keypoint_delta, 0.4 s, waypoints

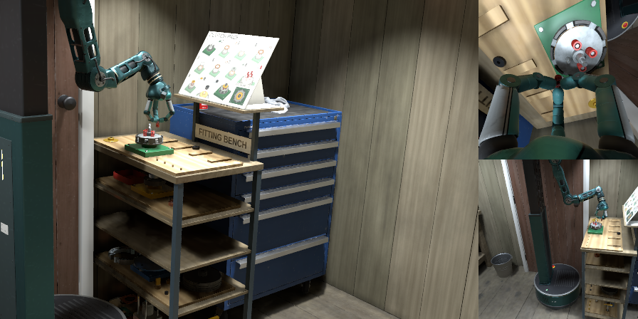R -294 432 2291, 0 100 0, -98 0 18, 8, tips 0 -13 136, 11 6 136, -10 6 137. Base. Camera 1395, 1 24 97, 100 -6 0

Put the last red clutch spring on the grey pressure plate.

R493487477494500512510500489t500504497i494497495m506497495 B500500500
